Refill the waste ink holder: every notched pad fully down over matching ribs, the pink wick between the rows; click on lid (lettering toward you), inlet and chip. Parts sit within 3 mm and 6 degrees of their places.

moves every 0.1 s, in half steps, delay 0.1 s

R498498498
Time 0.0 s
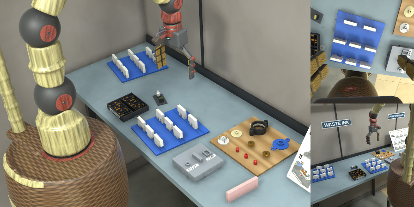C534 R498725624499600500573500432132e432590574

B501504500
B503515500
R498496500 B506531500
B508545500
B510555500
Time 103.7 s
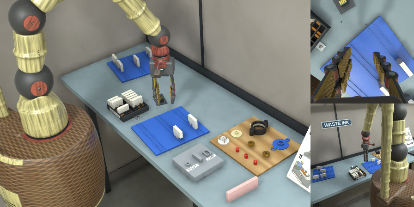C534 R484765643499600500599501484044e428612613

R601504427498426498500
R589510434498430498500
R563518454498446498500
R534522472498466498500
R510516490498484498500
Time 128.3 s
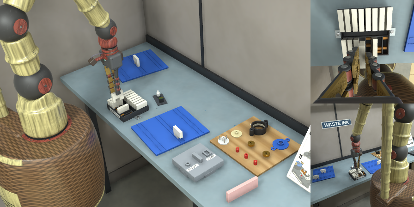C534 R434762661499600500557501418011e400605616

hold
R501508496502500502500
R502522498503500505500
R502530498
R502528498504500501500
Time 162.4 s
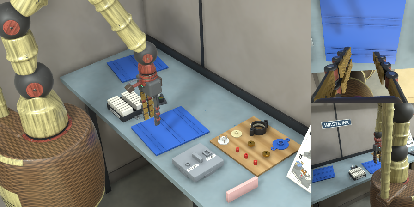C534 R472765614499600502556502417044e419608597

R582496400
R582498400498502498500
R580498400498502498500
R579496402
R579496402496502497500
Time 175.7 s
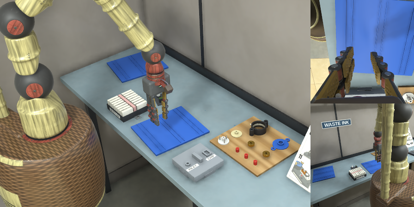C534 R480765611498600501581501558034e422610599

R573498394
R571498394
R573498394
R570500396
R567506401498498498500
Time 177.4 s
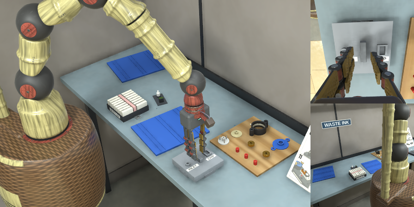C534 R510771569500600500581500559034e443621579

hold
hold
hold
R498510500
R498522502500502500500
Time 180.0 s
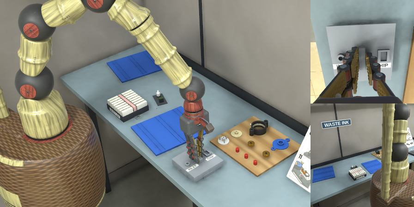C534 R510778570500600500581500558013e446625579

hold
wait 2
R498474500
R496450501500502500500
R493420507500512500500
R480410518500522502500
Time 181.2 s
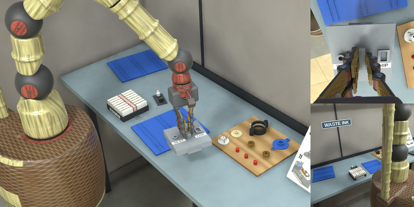C534 R501757584501600499596499529013e429611587

R423500609502552500500
R421498608504554501500
R420498610504554501500
R420498610504554501500
R422498611504552501500
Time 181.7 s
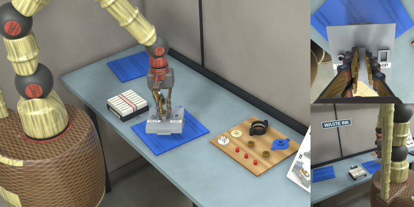C534 R482757611500600499599499483013e417606597

R422498611504552501500
R422498611504554503500
R421498608504554503500
R423500609504552503500
R426508603504548501500
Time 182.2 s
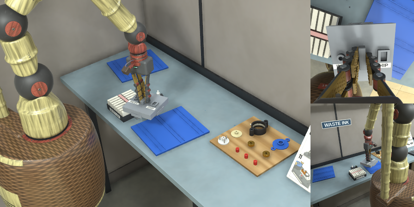C534 R463757638501600499581499441013e408605606

R434516593504544503500
R452526564504532503500
R472532535504518503500
R489522512
R498508502502502500500
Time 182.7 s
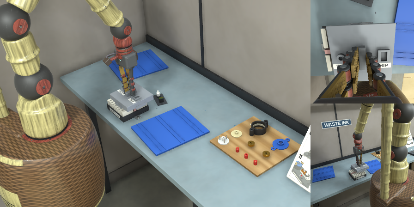C534 R449762658500600499558500419013e406607615

hold
hold
hold
hold
hold
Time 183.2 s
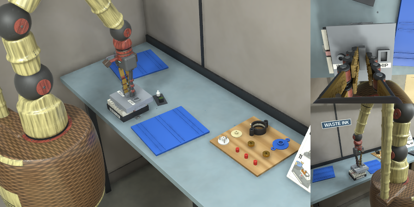C534 R449764658500600500557500418013e407608616

R503496496
hold
hold
hold
R488498510
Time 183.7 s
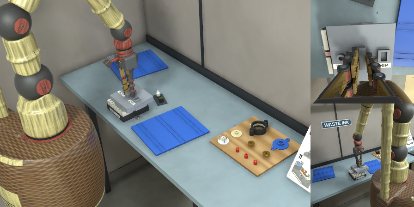C534 R449764658500600500557500418013e407608616

R475498521
R468502528498500500500
R470506527
R481512514
R493514505
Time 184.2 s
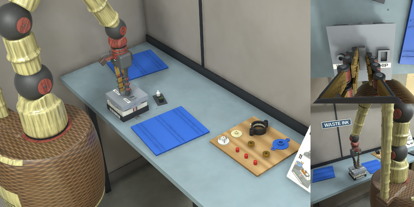C534 R443765664500600499557499418013e406608619

R498516498
R501514496
R501508496
R500500498
hold
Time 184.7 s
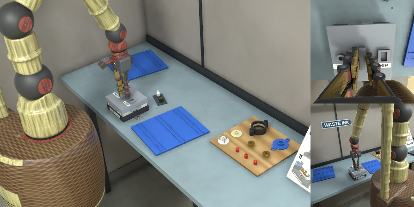C534 R443769664500600499557499418013e407610622

hold
hold
R500504498
R500512498
R500516498
R500512498
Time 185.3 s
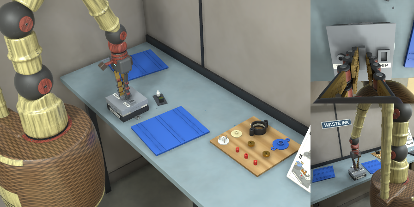C534 R443771664500600499557499418013e408611623

R499510496
R499510496
R499512496
R499518496
R499522496
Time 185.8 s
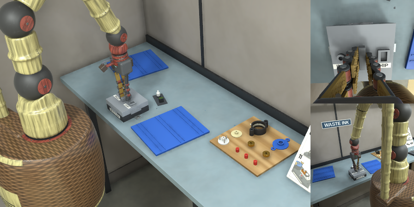C534 R443772664500600499557499418013e409612625

R499526496
hold
hold
hold
hold
R499512496
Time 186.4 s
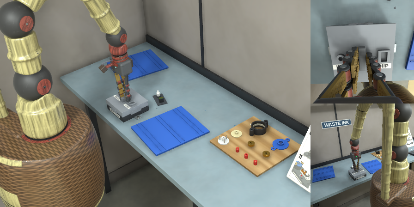C534 R443773664500600500557500418013e410613625

R499504496
R499498496
R499496496
R499494496
hold
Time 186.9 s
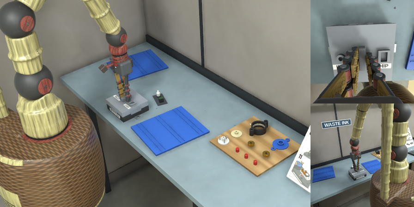C534 R443773664500600500557500418013e409613624

hold
R499494496500500500515
hold
hold
hold
hold
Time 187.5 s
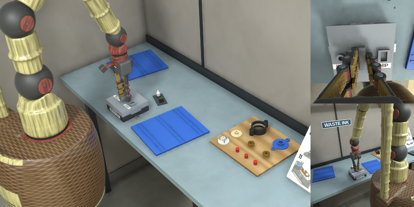C534 R443773664500600499557500418018e409612624

hold
hold
hold
R500488498
R500472498
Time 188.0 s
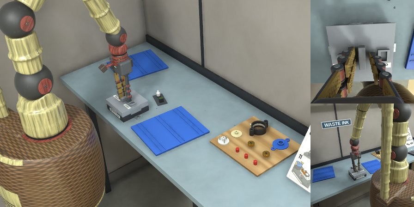C534 R443773664500600499557499418028e409612624

R508464502
R519468508
R543476521
R570484537
R592492549
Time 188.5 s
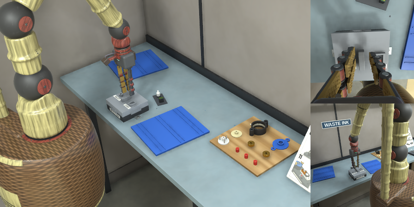C534 R448766667500600500557500418028e408610622

R605498556
R601512553
R590528547
R563540533
R533542517
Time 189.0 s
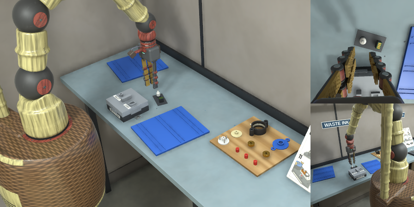C534 R471769680499600499557500418028e423619632

R509530504
R498514498
R498500498
hold
hold
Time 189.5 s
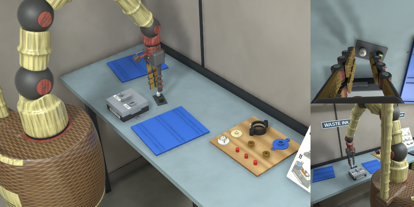C534 R475775682500600499557500418028e428624636

R500512498
R500526498
R501534496
R501528496
R501516496
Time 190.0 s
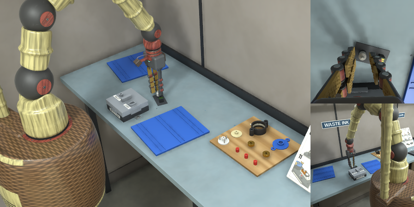C534 R476781682500600499557499418028e430627638

hold
hold
R498496498
hold
hold
R500496498502502500481
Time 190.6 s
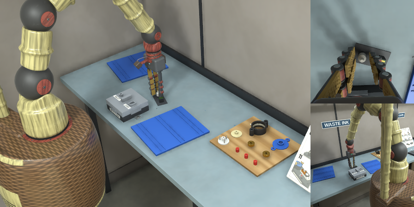C534 R476782682500600499557500418028e431628638

hold
hold
R498498498
hold
hold
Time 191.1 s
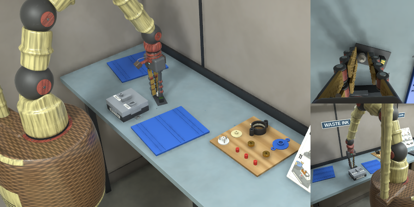C534 R476782682500600500557500418018e431628638

hold
hold
R500496498500500500495
hold
hold
hold
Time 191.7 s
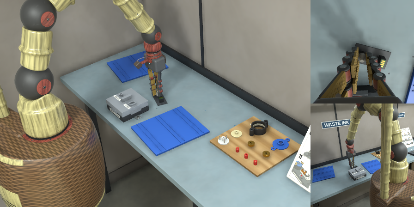C534 R476782682500600500557500418014e431628638

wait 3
R498480498
R498458498
R493432496
R481420492
R454424487
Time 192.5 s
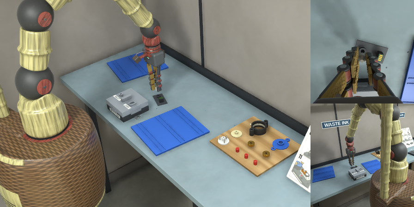C534 R475774682500600500557500418014e428624635

R428440481
R403466476
R391484474
R385496473
R393502474
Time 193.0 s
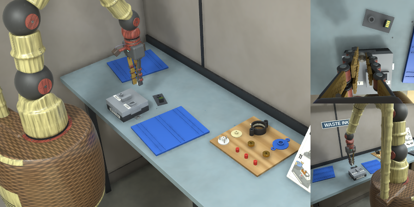C534 R454763677501600500557500418014e413612627

R413506478499498504500
R436510483
R466516489
R487522493
R496514497
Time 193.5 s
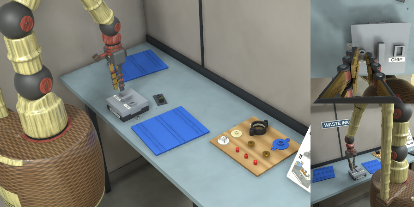C534 R437766673500600500557500418014e404609624

hold
hold
hold
hold
R501502496502500500500
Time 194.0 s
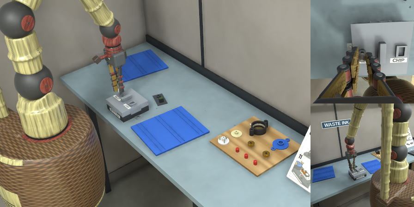C534 R436767673499600500557500418014e404610625

R501504496
R501506496
R501504496
R501506496
R501508496
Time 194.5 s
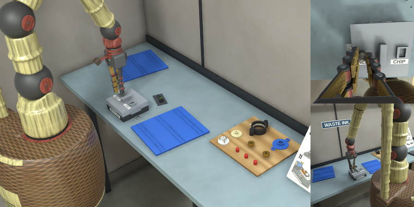C534 R437769673499600500557501418014e405611626

R498514498
R498518498
R499522496
R499524496
hold
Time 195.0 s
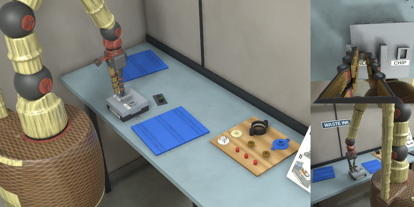C534 R437770673499600501557501418014e406612627

R499520496
hold
hold
R499510496
R499502496
R499498496
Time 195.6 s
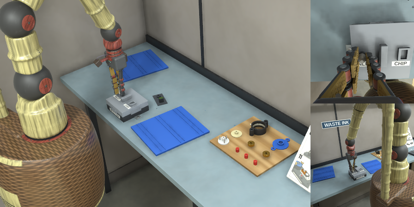C534 R437771673499600500557501418014e406612628

R499496496
R499494496502500500500
hold
hold
hold
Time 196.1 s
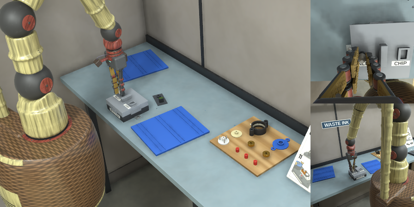C534 R437771673499600501557502418014e406612627

R499486496
R499476496
R499478496
hold
hold
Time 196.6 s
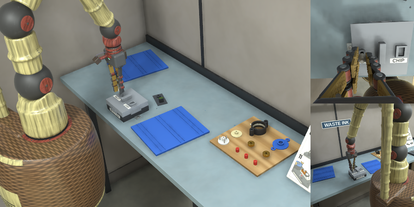C534 R437767673499600501557502418014e404610625

R500498498
hold
R500500498
R500508498500500498500
R502512498503500496500
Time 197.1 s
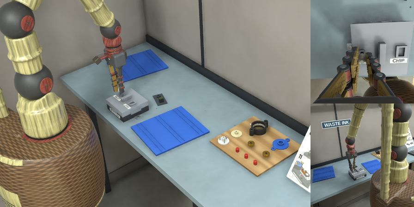C534 R437768673499600501557501418014e405610625

R500512498
R500508498
R500508498500500500500
R500514498
R500520498
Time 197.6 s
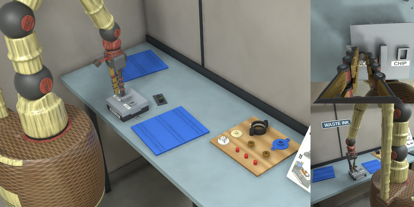C534 R437770673501600502557501418014e405612626

R500526498
R500528498
R500530498
hold
hold
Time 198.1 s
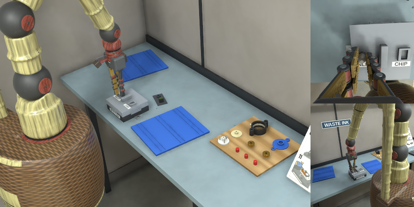C534 R437771673501600501557501418014e406613628

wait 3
R500530498
hold
R500532498
hold
hold
R500516498
R500504498
R500498498
R500496498
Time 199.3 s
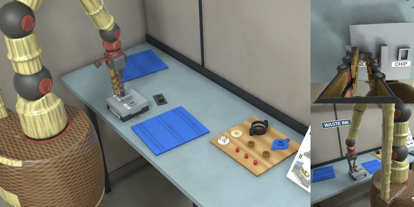C534 R437771673500600501557501418014e406612627

hold
hold
R500496498502500500514
hold
hold
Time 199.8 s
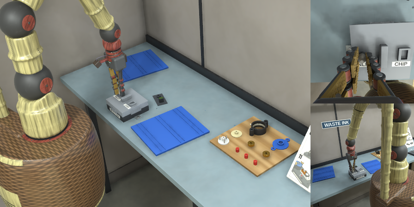C534 R437771673500600501557501418014e406612627

hold
hold
hold
R501486496
R501468496
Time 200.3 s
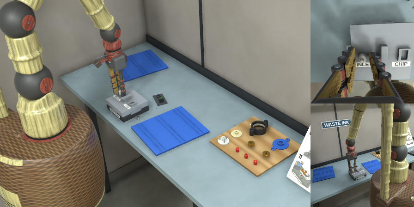C534 R437771673500600502557501418028e406612627

R505454497500504500500
R511456496498508500500
R533464497498512500500
R568476497500516500500
R597486495500518502500
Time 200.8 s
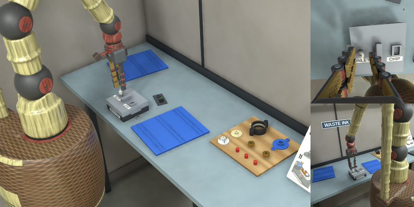C534 R440762673501600501553501415028e403608622

R618492493498518500500
R622502494498518500500
R620516494498518500500
R601538494498518498500
R576560497498518498500
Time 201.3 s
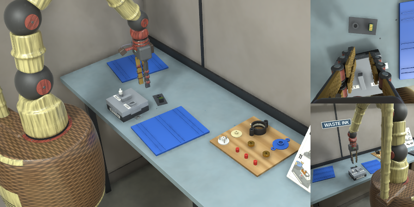C534 R467763672499600500539501408028e418613625

R544568497500514498500
R519558498500510498500
R505536497
hold
R498502500
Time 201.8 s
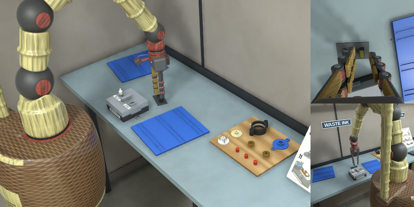C534 R479777672499600500529500404028e430623631

R498498500
hold
hold
hold
R498508500500502500500
R498518500
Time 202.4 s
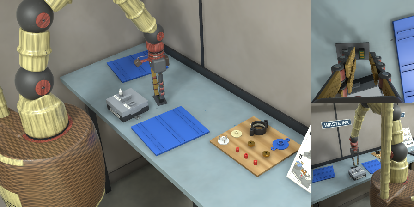C534 R479777672500600500529500404028e430623631

R498526500
R500520500
R498512498
R498502498
hold
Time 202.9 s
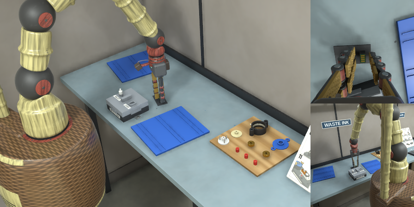C534 R478782672500600500528500404028e432627633

hold
hold
R500498498500500500480
hold
hold
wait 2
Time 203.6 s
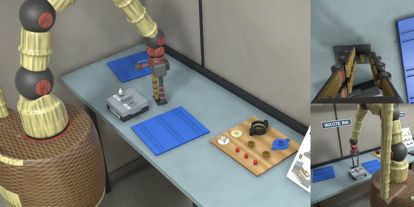C534 R478783672500600500528500404028e432627633

R498496498
hold
hold
hold
R500496498500500500496
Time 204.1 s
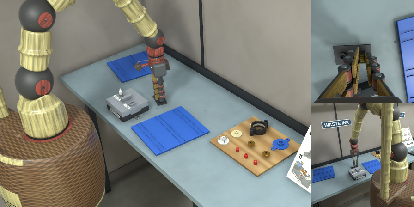C534 R478782672500600500528500404011e432627633

hold
hold
R498498498
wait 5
R498476500
R498452498
R491424494502492500500
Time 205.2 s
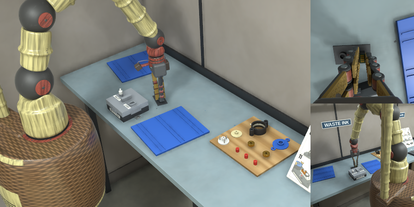C534 R478782672500600500528500404011e432626633

R477414483500486500500
R451424470500482500500
R424446452500480502500
R402472441500478502500
R396490438500478502500
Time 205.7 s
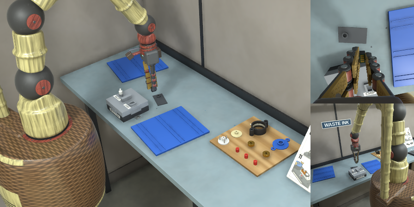C534 R470764667500600501539500408011e419613623

R407506444498478502500
R431512457500478502500
R460520474500484502500
R484524489500490502500
R497516495500494502500
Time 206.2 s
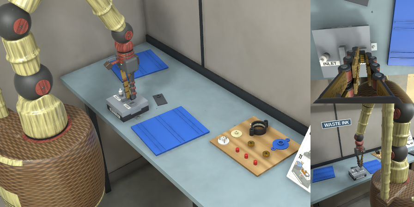C534 R450765655500600501555501417011e408608616

hold
R499496496
hold
R498498498
hold
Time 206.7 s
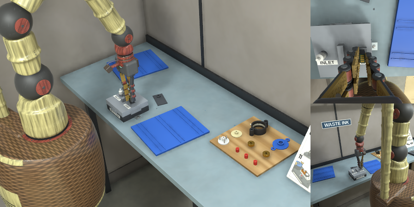C534 R449768655499600500557501418011e410609617

hold
R500498500
hold
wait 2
R498500498
R498502498
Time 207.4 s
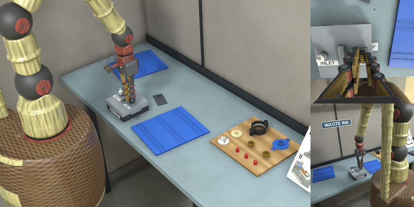C534 R449768655499600500557501418011e410609617

R498504498500500498500
R500506498
R498508498
R500510498
R500514498
